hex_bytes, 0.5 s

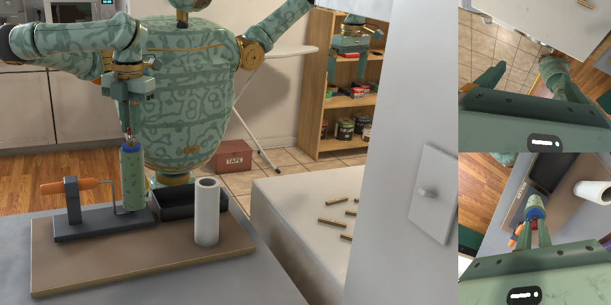R -211 374 972, -1 100 0, 92 0 -39, 14. L 363 329 1352, 0 100 0, -86 0 -51, 110. Base. Camera 635, 1 40 92, 100 -4 0

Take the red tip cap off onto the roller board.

8007FD6AD808801806FF4800800800800800800000800800800
